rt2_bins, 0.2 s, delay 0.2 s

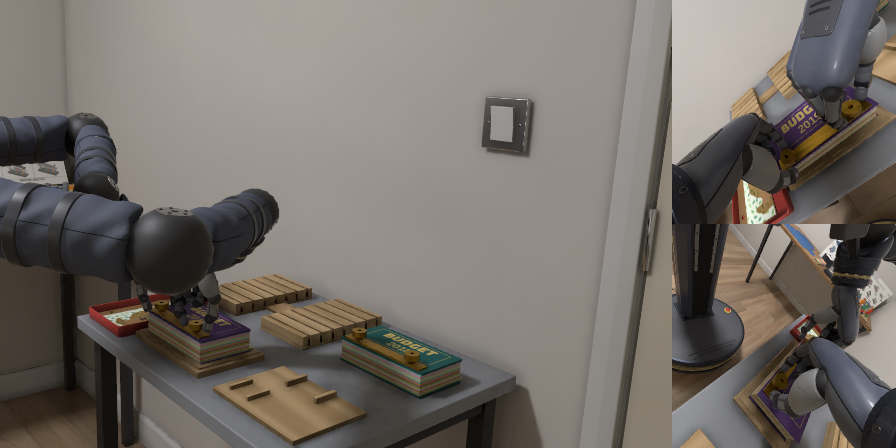R 470 -111 76, 0 0 -100, -49 87 0, 19, tips 16 23 124, 15 71 125, 6 43 74, -10 40 66, -21 39 60. L 449 7 75, 0 -1 -100, -100 -9 0, 20, tips 15 -22 124, 15 -71 125, 7 -43 74, -10 -40 66, -22 -39 59. Base. Camera 104 -1150 482, 50 84 -21, 86 -51 4

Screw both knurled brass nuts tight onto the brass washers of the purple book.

0 128 128 128 128 128 153 205 128 128 128 128 128 128 128 128 128 128 128 128 128 128 128 128 128 128 128 128 153 203 128 128 128 128 128 128 128 128 128 128 128 128 128 128 128 128 128 128
